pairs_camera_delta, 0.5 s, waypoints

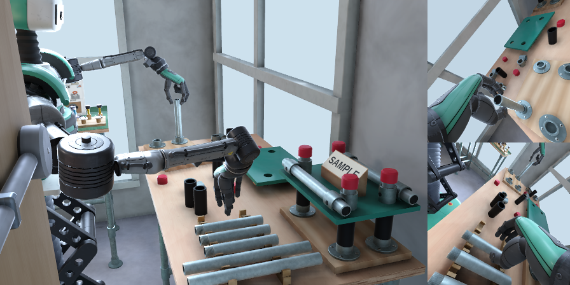R 28 160 1024, 3 95 32, -26 -30 92, 35, tips 15 22 124, 21 72 125, 4 72 125, -12 72 122, -27 74 109. L -156 -172 1693, 2 95 32, -99 -3 15, 29, tips 16 -26 124, 24 -70 125, 6 -70 125, -9 -40 63, -21 -39 57. Base. Camera 566, -3 -95 -32

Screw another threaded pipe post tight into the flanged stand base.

R: position x=+1 y=+1 z=+0 grip=+1 thumb thumb_x=+0 thumb_y=+0 thumb_z=+0 index index_x=+0 index_y=+0 index_z=+1 middle middle_x=+0 middle_y=+1 middle_z=+0 ring ring_x=+0 ring_y=+0 ring_z=+0 little little_x=+0 little_y=+0 little_z=+0 | L: position x=+3 y=+0 z=-1 rotation rx=-1.5 ry=-56.7 rz=-18.9 grip=+2 thumb thumb_x=-1 thumb_y=+0 thumb_z=+1 index index_x=+0 index_y=+2 index_z=+0 middle middle_x=+1 middle_y=+2 middle_z=+0 ring ring_x=+0 ring_y=+0 ring_z=+2 little little_x=+0 little_y=+0 little_z=+2 | base forward=+0 left=+0 turn_left=+0.0
